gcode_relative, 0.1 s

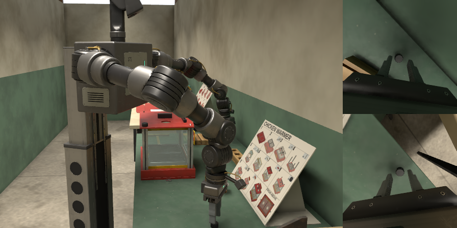R 530 -269 40, 0 0 -100, -10 -100 0, 41. L 411 730 42, 17 8 -98, 81 -58 9, 41. Base. Camera 707 -1206 566, -32 93 -20, 94 33 0

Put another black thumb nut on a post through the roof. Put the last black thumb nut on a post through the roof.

T1 G91 G1 X-0.3 Y-0.4 Z-4.9
T2 G91 G1 X-0.4 Y0.3 Z-5.8
